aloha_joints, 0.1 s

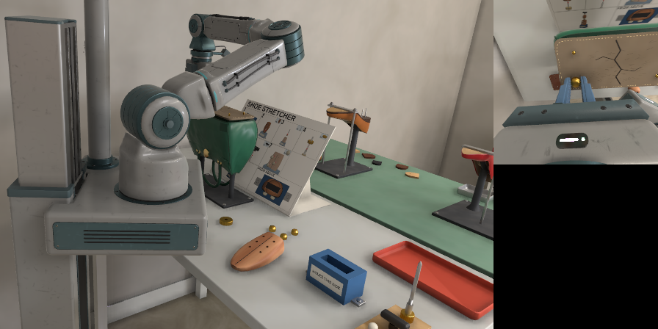R joints -27 67 94 99 -67 90 -85, 172 497 289, 1 1 -100, 53 -85 0, 19. Torso joints 555. Base. Camera 104 -886 555, 16 93 -32, 99 -14 9
[-0.477, 1.169, 1.641, 1.721, -1.178, 1.573, -1.486, 0.17, 0.555, 0.000, 0.000, 0.000]

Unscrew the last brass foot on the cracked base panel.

[-0.486, 1.221, 1.685, 1.718, -1.218, 1.630, -1.928, 0.31, 0.554, 0.000, 0.000, 0.000]
